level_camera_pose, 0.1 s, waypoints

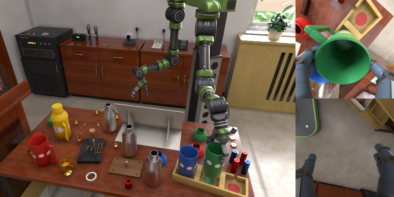R -58 997 1689, -19 98 -10, -86 -21 -46, 126, tips 0 -75 146, 12 74 147, -12 74 147. L 340 766 767, 0 100 -1, 27 -1 -96, 87, tips 0 49 145, 12 -55 147, -12 -54 147. Base. Camera 1746, 1 52 85, 100 -1 0
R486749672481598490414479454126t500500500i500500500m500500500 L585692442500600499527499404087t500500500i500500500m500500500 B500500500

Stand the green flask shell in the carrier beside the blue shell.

R486749672481598490413478455126 L585698442500600499527499404073t500463493i500532498m500532498
